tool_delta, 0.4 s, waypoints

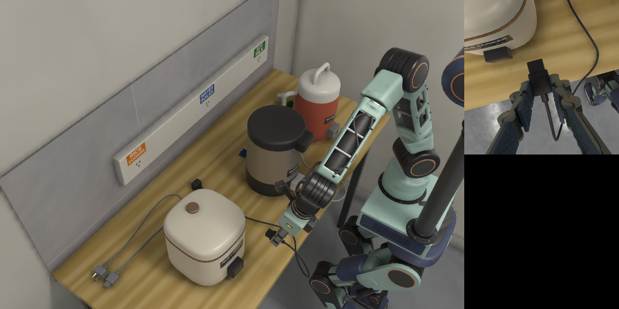R 141 1091 715, -23 96 18, 59 -1 80, 26. Base. Camera 1273, 0 73 69, 100 -1 0

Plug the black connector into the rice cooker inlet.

R476430593498498505475 B500500500
